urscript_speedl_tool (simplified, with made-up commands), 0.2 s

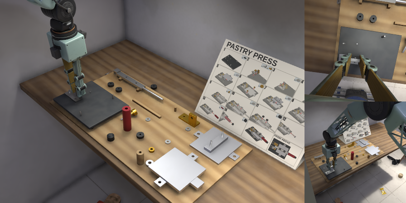R -289 767 1108, 5 100 6, 70 1 -71, 29. Base. Camera 844, 0 60 80, 100 0 0

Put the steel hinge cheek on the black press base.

speedl(in_tool([0.000, 0.000, 0.005, 0.00, 0.00, 0.00]), a=5)
rq_move(190)
set_base([0.000, 0.000, 0.00])
